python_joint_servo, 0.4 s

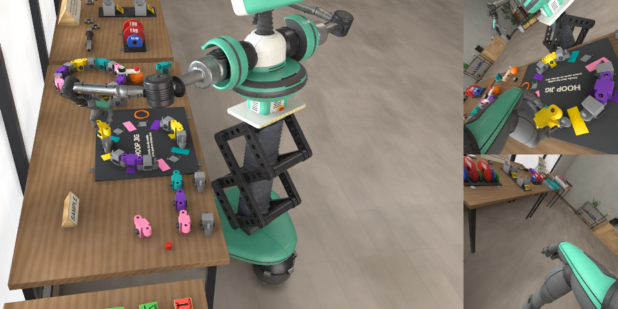R joints 121 95 -104 125 -114 76 -127, 445 -396 226, 0 1 -100, 93 -36 -1, 96, tips 15 -12 123, 21 106 124, 4 106 125, -13 107 122, -28 104 102. L joints 87 102 -92 73 128 -96 -117, 268 599 121, -1 2 -100, -9 100 2, 30, tips 15 -23 124, 24 -69 125, 7 -69 125, -10 -42 56, -22 -41 51. Torso joints 250. Base. Camera -1117 1289 1187, 55 -56 -62, -67 -74 8
right.servo_j([2.113, 1.659, -1.808, 2.184, -1.989, 1.335, -2.220])
right.gripper.move(0.096)
right.move_thumb(0.015, -0.012, 0.123)
right.move_index(0.021, 0.106, 0.124)
right.move_middle(0.004, 0.106, 0.125)
right.move_ring(-0.013, 0.107, 0.122)
right.move_little(-0.028, 0.104, 0.102)
left.servo_j([1.523, 1.787, -1.605, 1.266, 2.228, -1.681, -2.034])
left.gripper.move(0.030)
left.move_thumb(0.015, -0.023, 0.124)
left.move_index(0.024, -0.069, 0.125)
left.move_middle(0.007, -0.069, 0.125)
left.move_ring(-0.010, -0.042, 0.056)
left.move_little(-0.022, -0.041, 0.051)
torso.move(0.250)
base.move(0.000, 0.000, 0.000)

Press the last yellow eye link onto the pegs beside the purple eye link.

right.servo_j([2.113, 1.658, -1.809, 2.183, -1.990, 1.334, -2.220])
left.servo_j([1.474, 1.844, -1.677, 1.325, 2.173, -1.708, -2.290])
left.gripper.move(0.016)
left.move_thumb(0.017, -0.045, 0.118)
left.move_index(0.023, -0.057, 0.122)
left.move_middle(0.006, -0.056, 0.121)
left.move_ring(-0.011, -0.042, 0.056)
left.move_little(-0.021, -0.041, 0.051)
